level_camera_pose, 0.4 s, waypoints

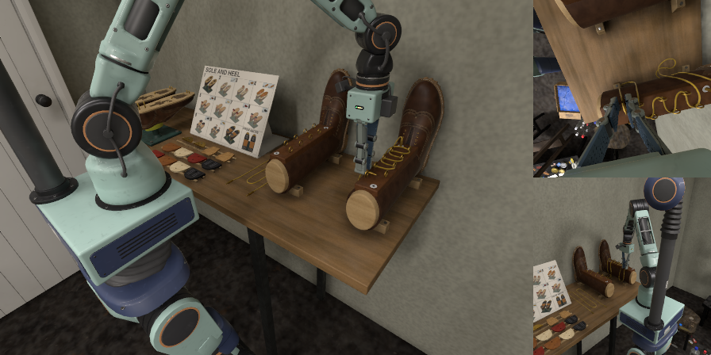R 201 370 611, 1 100 0, 66 -1 75, 16. Base. Camera 534, -4 54 84, 100 8 0
R550593403501600500566499575016 B500500500

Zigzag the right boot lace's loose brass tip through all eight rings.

R550594403501600501566499575016
